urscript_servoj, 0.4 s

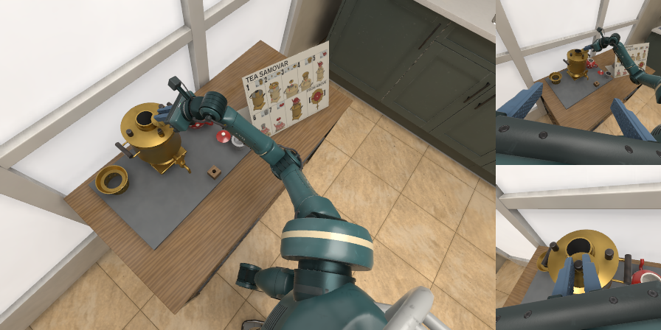R joints 14 49 23 103 -131 74 1, 522 -528 319, 83 -9 -56, -12 -99 -1, 14. L joints 89 41 -38 117 -76 75 5, 378 44 572, 29 -83 -48, -96 -26 -12, 110. Torso joints 405. Base. Camera 240 -121 971, -1 -41 -91, -98 -16 8
servoj([0.2415, 0.8567, 0.4062, 1.8005, -2.2938, 1.2865, 0.0193]) # right
rq_move(222) # right
servoj([1.5567, 0.7110, -0.6589, 2.0379, -1.3334, 1.3087, 0.0788]) # left
rq_move(0) # left
set_torso([0.405])
set_base([0.000, 0.000, 0.0000])

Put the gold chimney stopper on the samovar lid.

servoj([0.3981, 0.8717, 0.2506, 1.6570, -2.3091, 1.2415, 0.0001]) # right
rq_move(239) # right
